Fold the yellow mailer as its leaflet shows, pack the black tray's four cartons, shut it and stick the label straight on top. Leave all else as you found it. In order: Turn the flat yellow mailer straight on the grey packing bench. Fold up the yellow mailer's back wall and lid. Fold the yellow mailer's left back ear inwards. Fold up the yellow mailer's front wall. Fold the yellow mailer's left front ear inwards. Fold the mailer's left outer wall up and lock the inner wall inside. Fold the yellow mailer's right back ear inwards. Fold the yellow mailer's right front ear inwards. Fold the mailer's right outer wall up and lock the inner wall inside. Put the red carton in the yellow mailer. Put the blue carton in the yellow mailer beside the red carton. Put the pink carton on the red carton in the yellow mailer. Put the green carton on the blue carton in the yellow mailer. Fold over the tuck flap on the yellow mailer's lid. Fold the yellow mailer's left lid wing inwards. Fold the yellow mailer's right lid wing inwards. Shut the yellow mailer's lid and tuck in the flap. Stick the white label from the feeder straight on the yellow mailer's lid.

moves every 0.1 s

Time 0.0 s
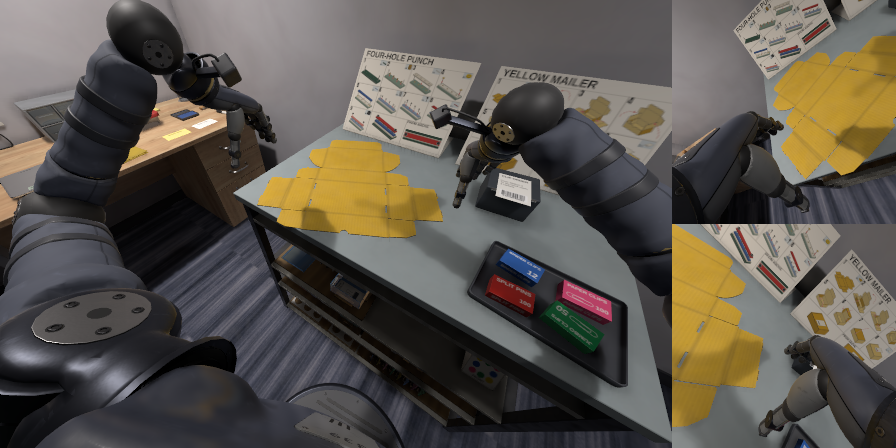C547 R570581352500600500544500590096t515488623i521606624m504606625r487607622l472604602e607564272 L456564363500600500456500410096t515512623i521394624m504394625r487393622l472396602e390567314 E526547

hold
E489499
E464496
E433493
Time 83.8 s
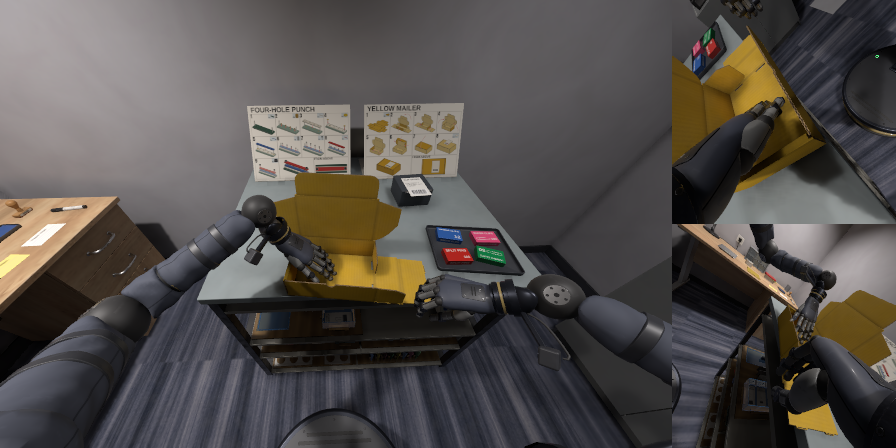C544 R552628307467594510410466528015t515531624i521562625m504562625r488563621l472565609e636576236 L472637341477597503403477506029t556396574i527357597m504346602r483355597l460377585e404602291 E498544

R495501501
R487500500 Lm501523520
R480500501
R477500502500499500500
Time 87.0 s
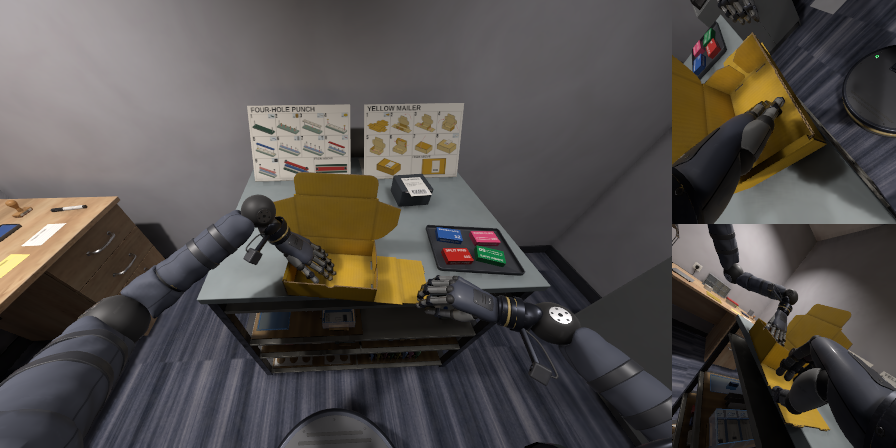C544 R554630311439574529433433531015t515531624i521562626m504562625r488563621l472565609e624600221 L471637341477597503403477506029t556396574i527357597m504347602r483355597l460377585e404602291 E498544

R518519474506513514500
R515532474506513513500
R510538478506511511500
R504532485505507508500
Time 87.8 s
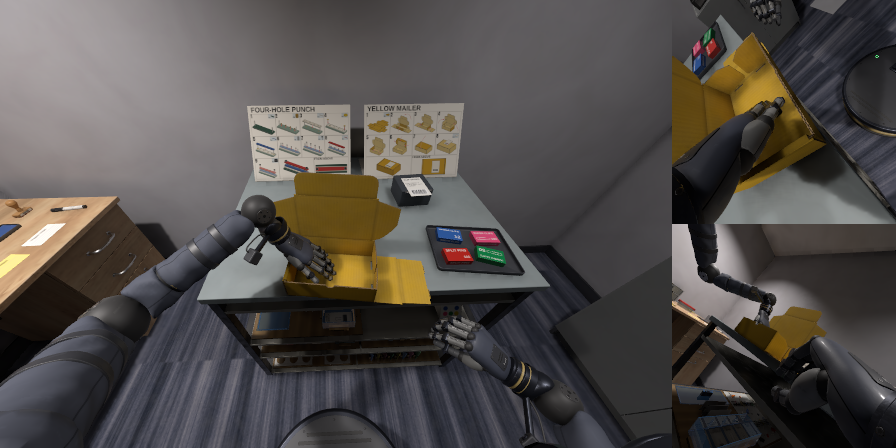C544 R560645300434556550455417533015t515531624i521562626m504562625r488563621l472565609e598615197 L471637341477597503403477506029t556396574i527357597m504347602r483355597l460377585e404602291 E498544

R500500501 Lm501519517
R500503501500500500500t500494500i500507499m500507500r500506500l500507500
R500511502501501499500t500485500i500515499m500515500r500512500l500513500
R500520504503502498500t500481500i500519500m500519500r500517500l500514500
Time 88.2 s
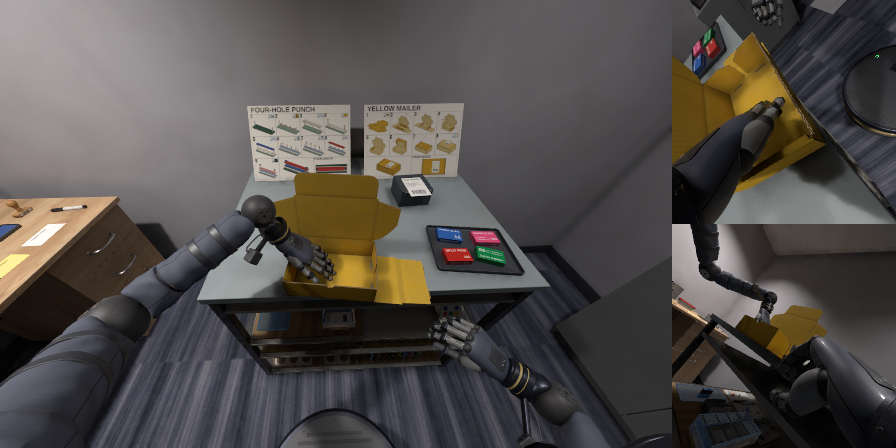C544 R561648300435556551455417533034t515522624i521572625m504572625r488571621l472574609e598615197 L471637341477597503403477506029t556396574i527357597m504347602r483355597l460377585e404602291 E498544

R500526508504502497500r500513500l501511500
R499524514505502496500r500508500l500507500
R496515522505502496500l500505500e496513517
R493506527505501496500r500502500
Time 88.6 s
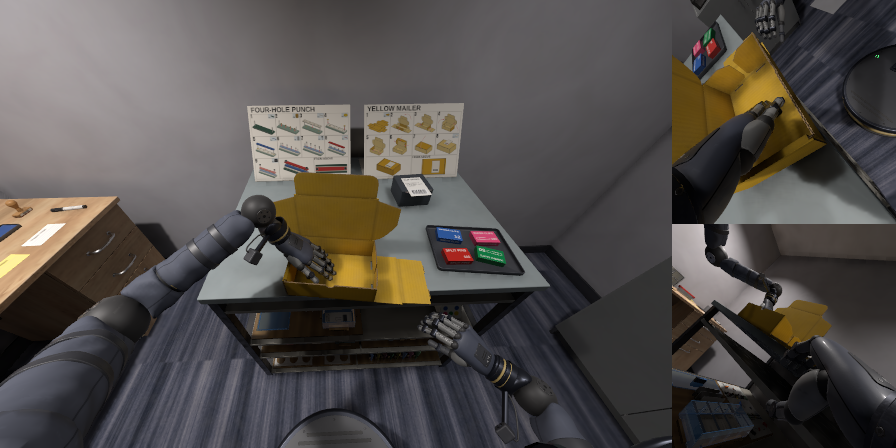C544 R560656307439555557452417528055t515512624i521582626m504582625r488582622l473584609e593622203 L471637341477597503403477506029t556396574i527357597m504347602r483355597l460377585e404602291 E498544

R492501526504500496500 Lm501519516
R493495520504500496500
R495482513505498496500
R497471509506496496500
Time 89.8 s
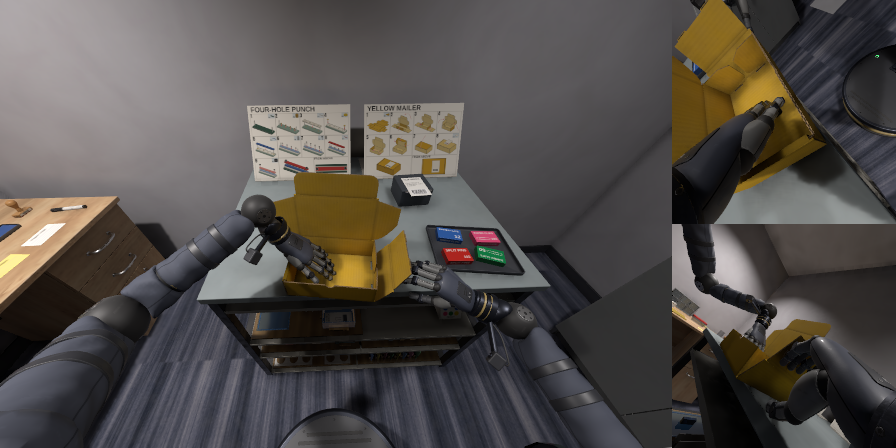C544 R545628324427553543449416518055t515511624i521581626m504582625r488582621l473584609e607621225 L471637341477597503403477506029t556396574i527357597m504347602r483355597l460377585e404602291 E498544

R495496508
hold
hold
Ri501502499
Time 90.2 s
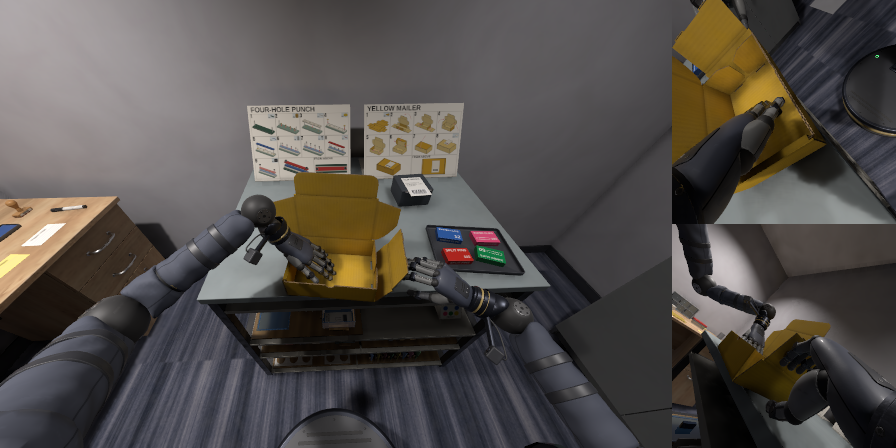C544 R544627325425553541450415518055t515511624i521580626m504582625r488582621l473584609e607621228 L471637341477597503403477506029t556396574i527357597m504347602r483355597l460377585e404602291 E498544

Ri501503499 Lm501519516
R499501502499500500500
hold
R499501502i500503501
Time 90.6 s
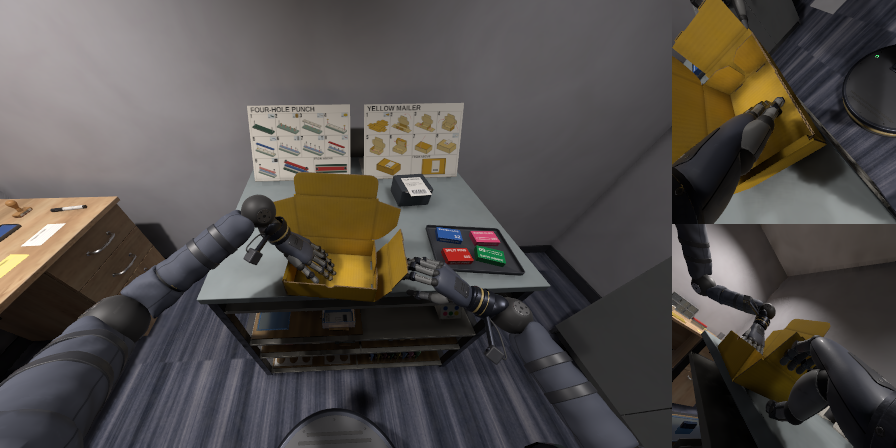C544 R544627326425553541450415519055t515511624i521581625m504582625r488582621l473584609e607621228 L471637341477597503403477506029t556396574i527357597m504347602r483355597l460377585e404602291 E498544

Lm501519517
hold
hold
Lm501518517
R497500504499500500500
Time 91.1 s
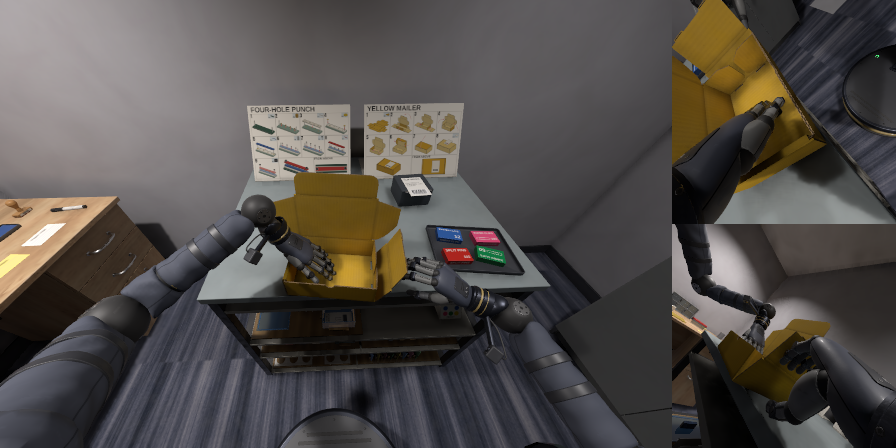C544 R544627326425553541450415519056t515511624i521582626m504582625r488582621l473584609e607621228 L471637341477597503403477506029t556396574i527357597m504346602r483355597l460377585e404602291 E498544

R491499510497498501500i500501500
R485496515496497502500
R481491516496498502500 Lm501519517
R478487514497499500500
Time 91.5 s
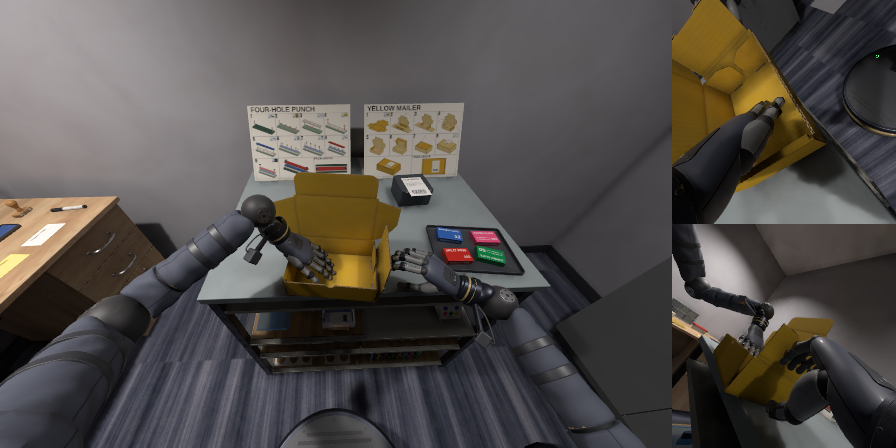C544 R537624331423553535452415522055t515511624i521582626m504582625r488582621l473584609e607622235 L471637341477597503403477506029t556396574i527357597m505346602r483355597l460377585e404602291 E498544

R474486512497498496500i499501500e510492525 Lm500519516
R473487511496495491500e517484534
R474491510494492485500 Lm500518515
R476496509493490481500i500504500
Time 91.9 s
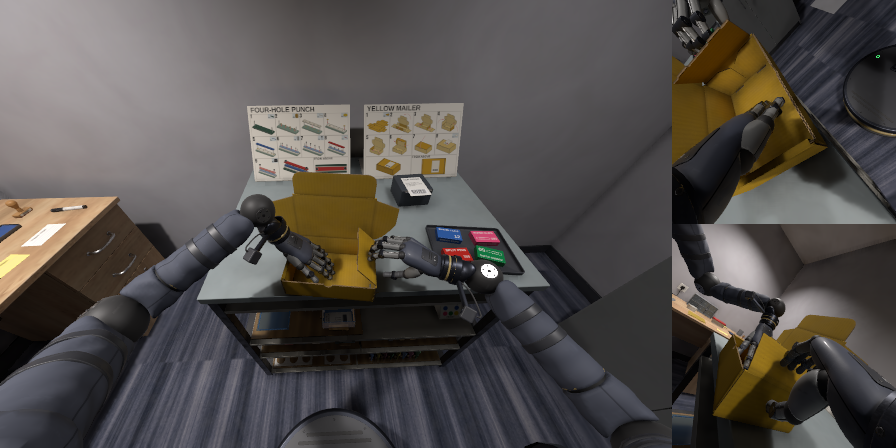C544 R526619335430567525437426522055t515511624i520580625m504582625r488582621l473584609e612616250 L471637341477597503403477505028t556396574i527357597m504349604r483355597l460377585e404602291 E498544

R481501509494489480500i501504500
R486503507495489480500
R490503506495489479500i501502500 Lm501515513
R492503505496489478500i500499500 Lm501515513
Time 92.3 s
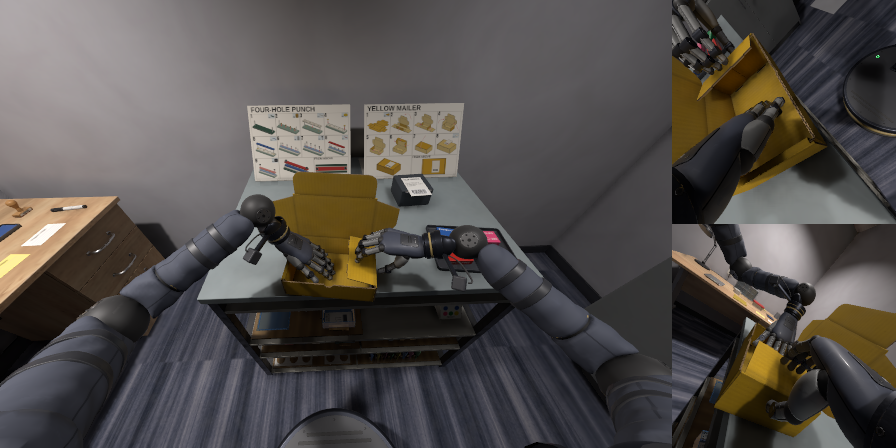C544 R522621336448585510417447516056t515511624i521584625m504581625r488582621l473584609e615606269 L471637341477597503403477505028t556396574i527357597m504348603r483355597l460377585e404602291 E498544

R492505504496490478500 Lm501514513
R493508504497493480500i500498500
R496512505498497483500 Lm501514513
R498512505499499488500
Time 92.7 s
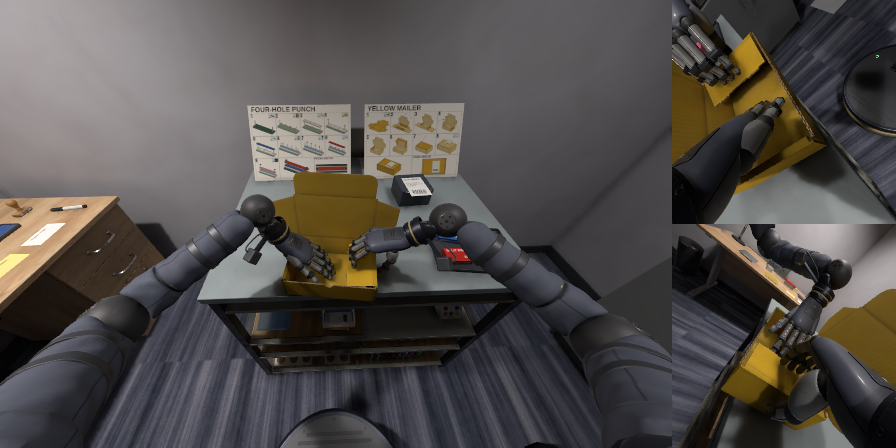C544 R521624337474597502404474508055t515511624i521582625m504582625r488582621l473584609e611600282 L471637341477597503403477505029t556396574i527357597m504347602r483355597l460377585e404602291 E498544

R500507504500500494500 Lm501514514
R500503502
hold
Lm501513513
Lm501515514
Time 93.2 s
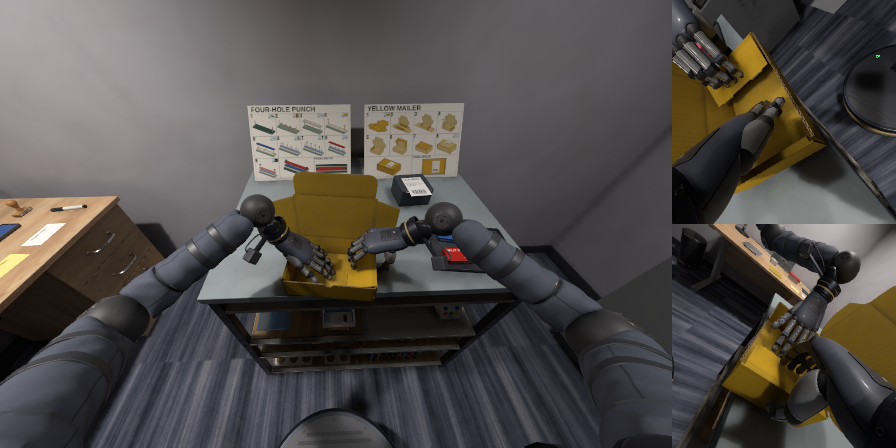C544 R521626338479598502403479508056t515511624i521582625m504582625r488582621l473584609e610600284 L471637341477597503403477505029t556396574i527357597m504347603r483355597l460377585e404602291 E498544

R500502502499500499500t500505500i500495500r500495500l500496500 Lm501516514
R499504504499500497500
R499505506499500494500t500505500i500495500r500495500l500496500 Lm501515513
R500506505499500493500t500504500i500501500r500495500l500496500 Lm501513512
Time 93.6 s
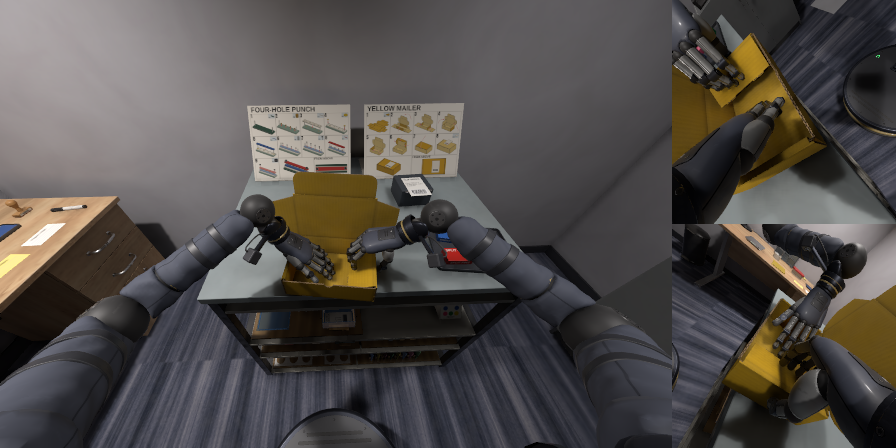C544 R521627339485599501401485508049t515516624i522579625m504582625r488577622l473580609e608599286 L471637341477597503403477505029t556396574i527357597m504348603r483355597l460377585e404602291 E498544

R501505504500500494500t500504500r500495500l500496500 Lm501513511
R501506504500500494500r500495500l500496500
R502506504499500494500i499497500m500499500r500499500l499500500 Lm501513512
R502505503499500495500t500505500i500495500m500498500l500501500 Lm501514513
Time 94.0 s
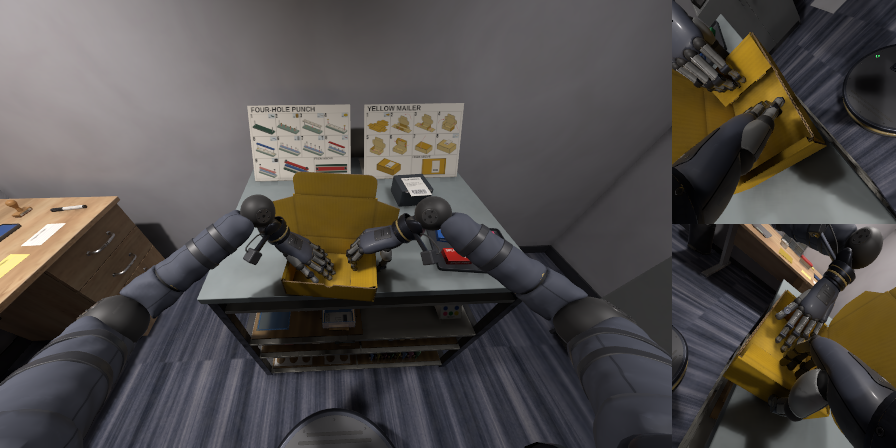C544 R522628340493600501401493508046t516519624i521580625m504582625r488575622l472577609e606598289 L471637341477597503403477505029t556396574i527357597m504347602r483355597l460377585e404602291 E498544

R502504502499500496500i500495500m500497500r500499500l500501500
R503503501499501496500t500505499i500495499m500497499l500499500
R503503501500501496500t500505499i500494499m500497499l500497500 Lm501513513
R503503501500500497500
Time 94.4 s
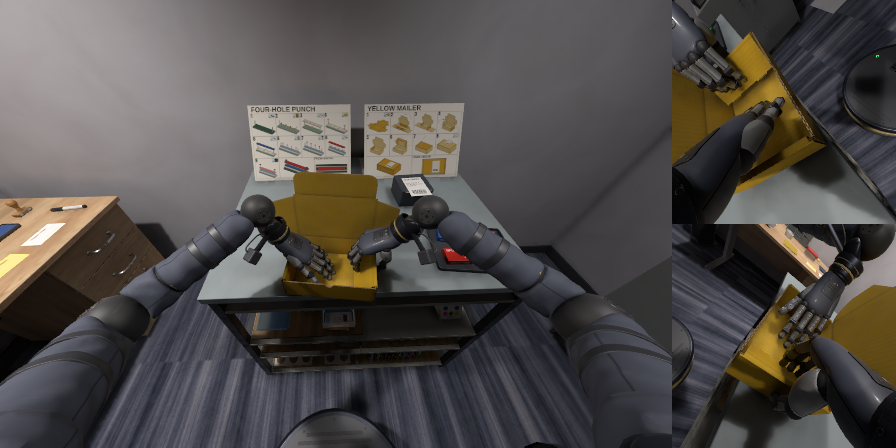C544 R523629340499600501400499508038t516524624i521577625m504578625r488575622l473576609e606597290 L471637341477597503403477505029t556396574i527357597m504347602r483355597l460377585e404602291 E498544

R503503501499500497500m500498500 Lm501514514
R503503501499500497500i499495500m500498500r500498500l500499500 Lm501514513
R503503501500500497500t500502500r500499500l500499500
R503503501500500497500i500495500m500498500r500499500
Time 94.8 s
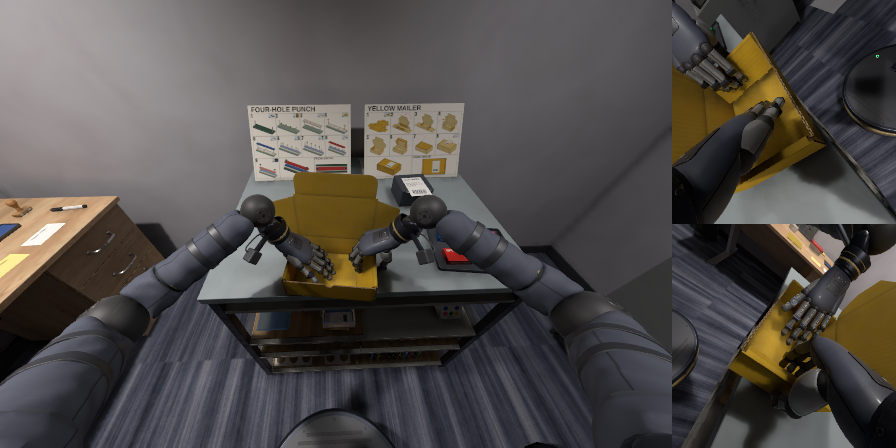C544 R524630339503600500400503508035t516527623i521576625m504577625r488574622l473574609e606597291 L471637341477597503403477505029t556396574i527357597m504347602r483355597l460377585e404602291 E498544

R503502501500500497500t500502500i500495500m500498500r500499500l500498500
R503502501i500494500
Rt500502500i500494499m500498500l500498500 Lm501513513
Rm500498500r500499500l500498500
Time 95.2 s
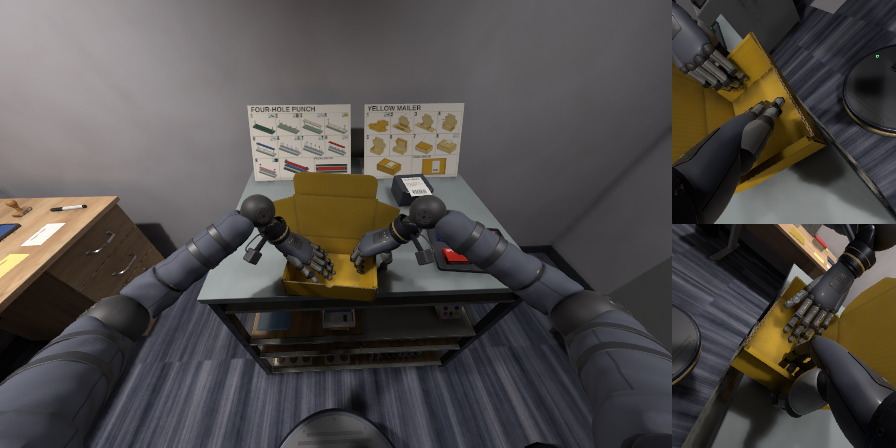C544 R525631339505600500400505508031t516529623i521574625m504575625r488573622l473572609e606596291 L471637341477597503403477505029t556396574i527357597m504347602r483355597l460377585e404602291 E498544

Rt500502500i500494499m500498500
Rm500498500r500499500l500498500 L501501501500500500500
Rm500498500r500499500
Rt500501499i500494499m500498500l500498500 Lm500512511
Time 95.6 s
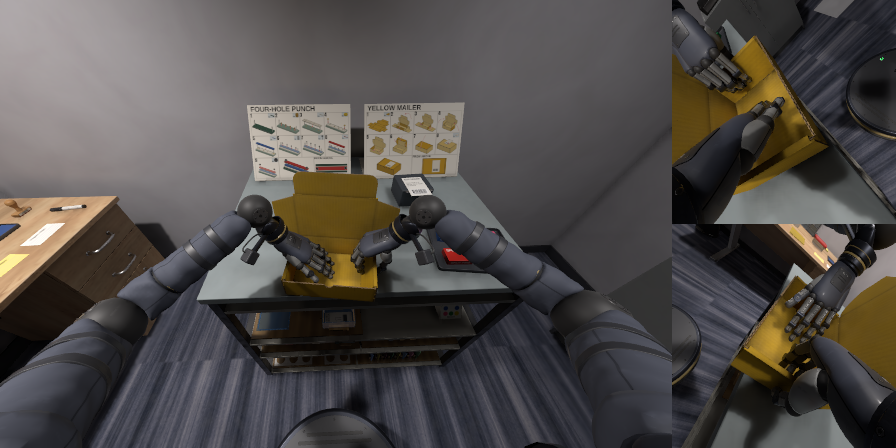C544 R525631339505600500400505508028t516530623i521573625m504573625r488572622l473570609e606596290 L472636341480598504402480505027t556396574i527357597m505352608r483355597l460377585e403602290 E498544

Rm500498500r500499500
Rt499501500
Rr500499500 Lm500509507
Lm500508507
Rt500501500r500499500 Lm500507506
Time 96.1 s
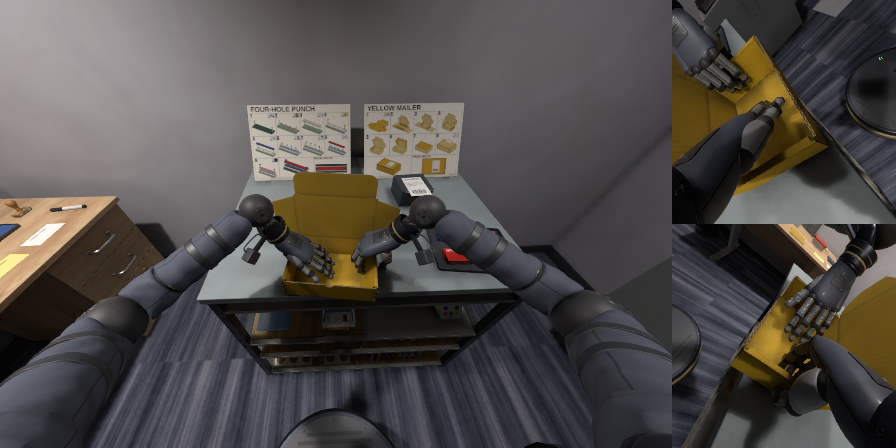C544 R525631339505600500401505509026t515531623i521572625m504573625r488571622l473569609e605596291 L472636341480598504402480505026t556396574i527357597m505352608r483355597l460377585e404602290 E498544

Ri499495500m500498500l500499500 L495508499499500508500m499506505
R500499500t500502500 L493513499498500513500m499506505
R501499500r500499500 L494514498497500512500m499505505
R502500501t501505499i500494499m500498500l500498500 Lm500508508
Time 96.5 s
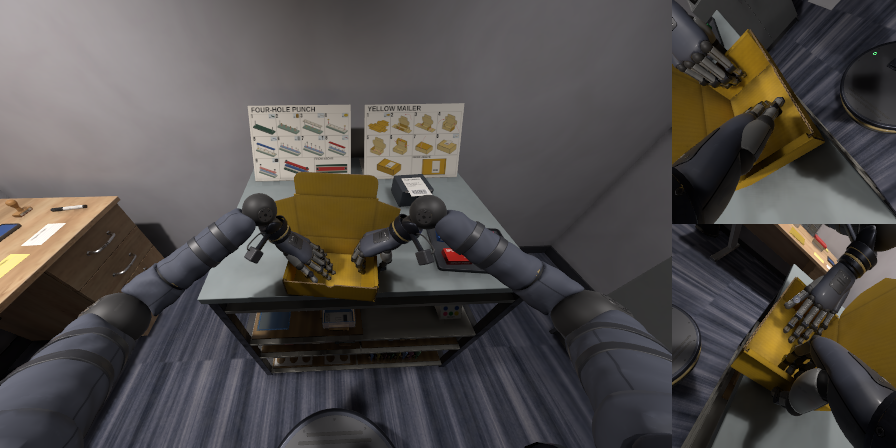C544 R525631339505600500401505509025t515531624i521571626m504571625r488570622l473568609e606596291 L470637341474597503404474506030t556396574i527357597m504345599r483355597l460377585e405601292 E498544

Rt501507498i500493498m500497499r500499500
R503501501t501508498i500492498r500498500
R503501501t501508498i500492498m500497499 Lm501509511
R503501501t501508498i500492499
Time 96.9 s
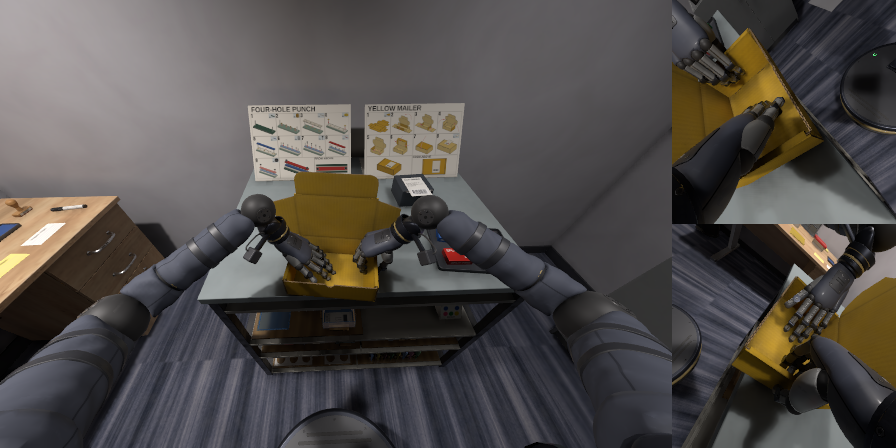C544 R526631339505600500400505509020t515534623i521569625m504570625r488569622l473567609e607596290 L470637341475597503403475505031t556396574i527357597m504343597r483355597l460377585e405601292 E498544

Rt501508498m500497500r500498499 Lm501510512
Rt501510497i500491498m500497500l499499500 Lm501513514
Rt501511496i500490497m500496499l499498500 Lm501514515
Rt501513496i500489497m500496499 Lm501514516
Rt501514495i500489497m500495499 Lm501515516
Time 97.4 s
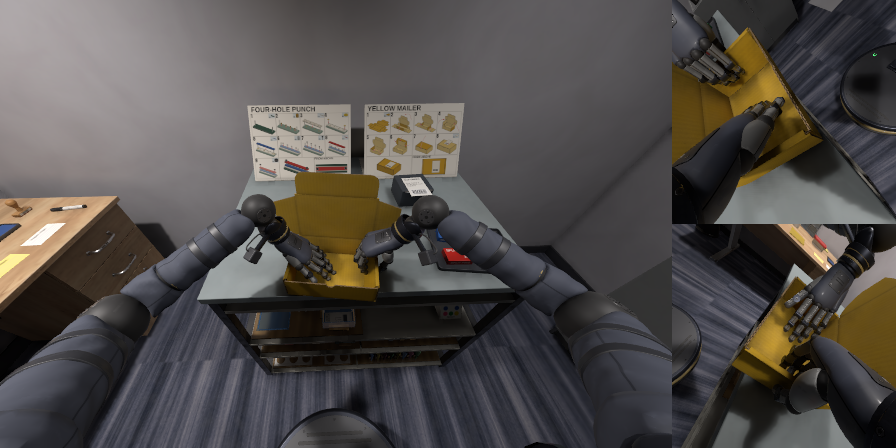C544 R526631339505600500400505508018t515534623i521568625m504568625r488567621l472565609e607596290 L470637341475597503403475505031t556396574i527357597m504343597r483355597l460377585e404601292 E498544

Rt501515495i499488497 Lm501516516
Rt501516494 Lm501518518
Rt502517494i499487497r500499500
Rt502518493i500486496m500495498
Rt502519493m500494498l500499500 Lm501518517
Rt502520492i500485496r500498500 Lm501518518
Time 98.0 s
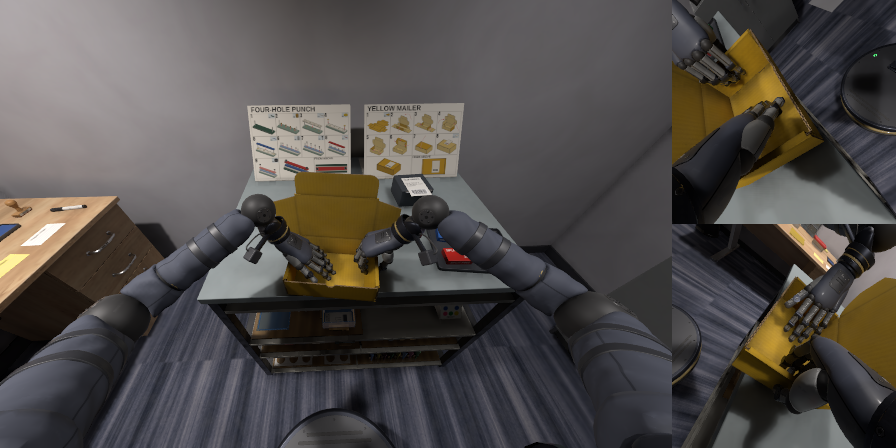C544 R526631339505600500400505508017t515535623i521567625m504568625r488567621l472565609e607596290 L470637341475597503403475505030t556396574i527357597m504344599r483355597l460377585e404601292 E498544

Rt502521491i499484495m501494498 Lm501519518
Rt502523491m501493498 Lm501519518
Rt503523490i499483495r500497499 Lm501520519
Rt503524490i499482495m500492498
Rt503526489i500481494l500499500 Lm502521519
Lm502521519
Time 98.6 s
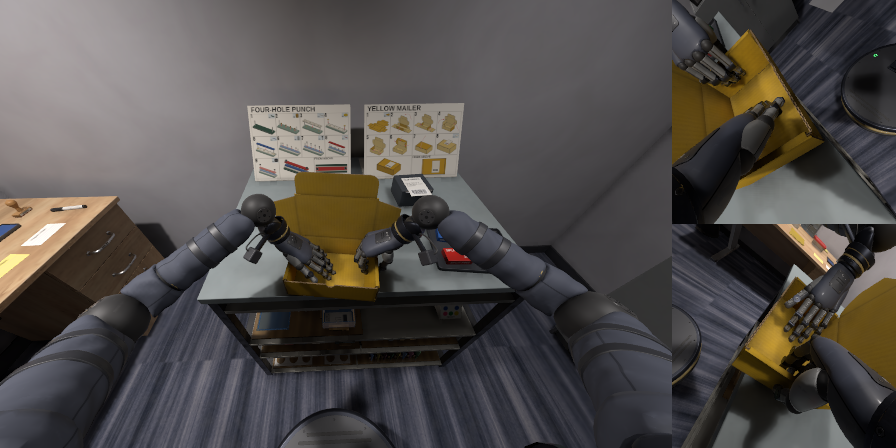C544 R526631339505600500400505508017t515535623i521567626m504567625r488566621l472564609e607596290 L471637341476597503403475505030t556396574i527357597m504345600r483355597l460377585e404601292 E498544

Rt503528487i499480493m500491497 L497512499m502521520
Lm502522520
Rt503530486i499479493r500497499
hold
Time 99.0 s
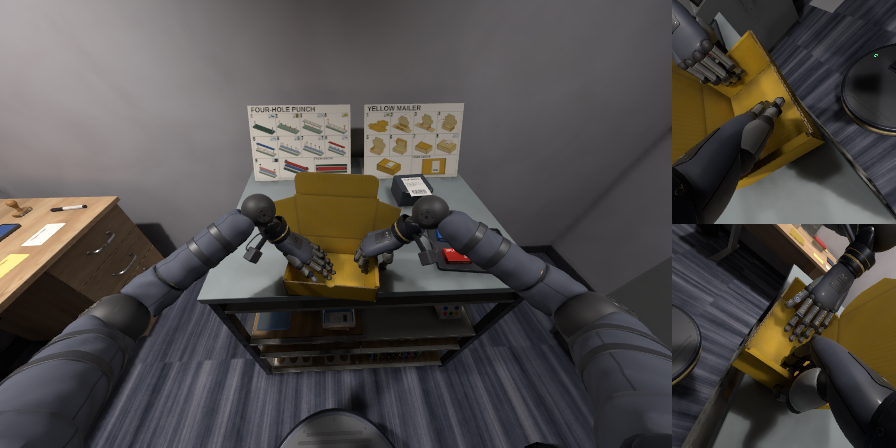C544 R526631339505600500400505508016t515536623i521566625m503567625r488566621l472563609e606596290 L471637341476597503403476505030t556396574i527357597m504345601r483355597l460377585e404601292 E498544

Rt504531484i500478492m501490496
Rt504532484 Lm501521519
Rt504532483r500497500
Rt504533483i498479492m500491497r500497500l500499500
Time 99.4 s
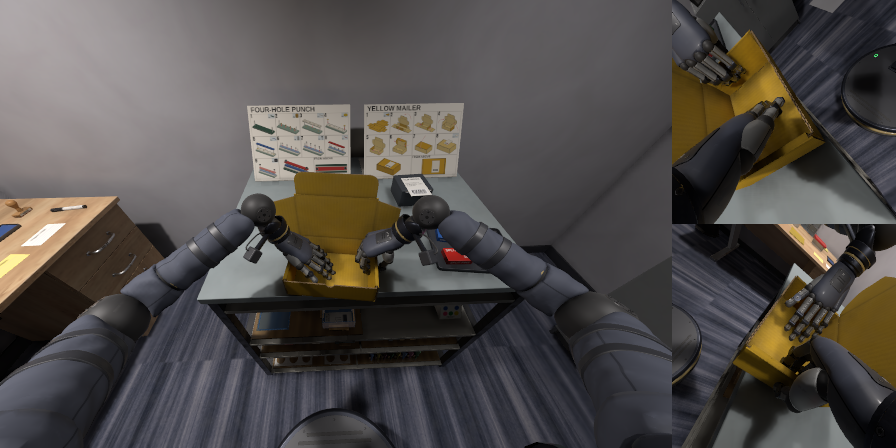C544 R526631339505600500401505509008t516539622i522562624m504563623r488563620l472563609e606596290 L471637341476597503403476505030t556396574i527357597m505346601r483355597l460377585e404601292 E498544

Rt504532483i498480492l500498500 Lm501521518
Ri498482493m500494498r500497499
L496513499498500510500
Rl500499500 Lm501521517
Rr500498500
Lm501520517
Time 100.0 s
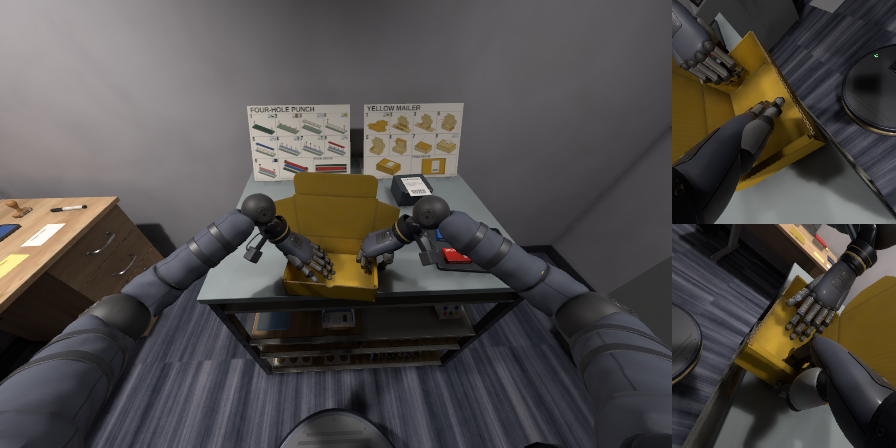C544 R526631339505600500401505509004t515541622i521559624m504560623r488561620l472561609e606596290 L471637341476597503403476505029t556396574i527357597m505347602r483355597l460377585e404601292 E498544

Lm501521517
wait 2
Lm501521518
Lm501522518
hold
Lm500521519
Rm501493498r500497499 Lm500522519
R496503502499500498500 Lm500521518
R495507502499500494500 Lm500520518
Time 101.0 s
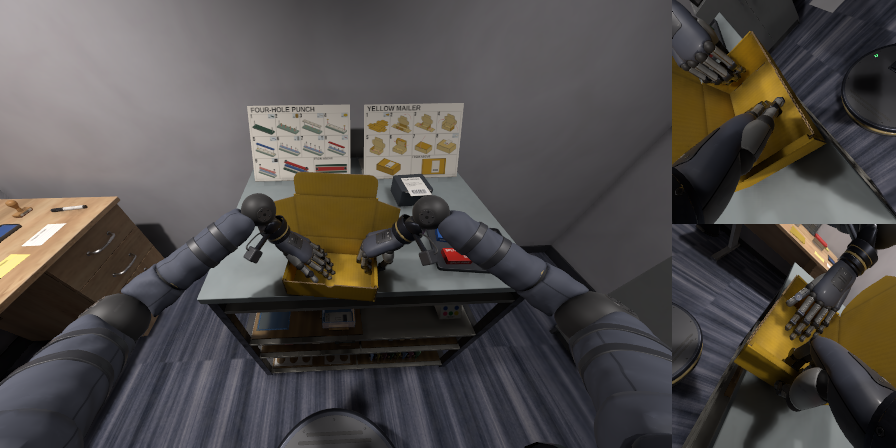C544 R526631339506600500401506509003t515541622i521559624m505560623r487560620l472560609e606596291 L471636341476597503403475505029t556396574i527357597m504347602r483355597l460377585e404601292 E498544

R495509502499500491500 L495514499
R495512502499500490500 Lm501520517
R496513502498500493500t505532482 Lm502519517
hold
